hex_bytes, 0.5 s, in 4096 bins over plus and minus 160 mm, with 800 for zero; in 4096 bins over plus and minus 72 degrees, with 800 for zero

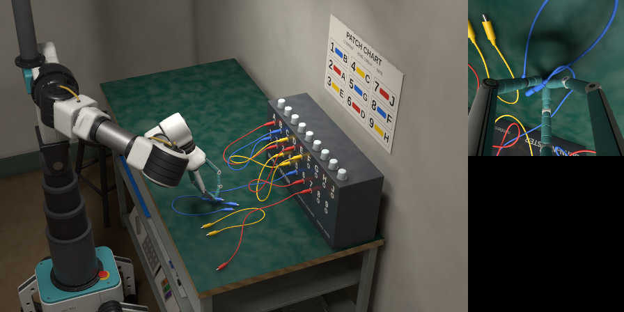R -67 1464 1766, 40 91 -7, 0 7 100, 5, tips 0 -14 198, 3 5 197, -6 5 198. Base. Camera 1489, 0 59 81, 100 0 0

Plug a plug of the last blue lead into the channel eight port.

8827847C48E58299F5FFF800800800800800800800800800800800800
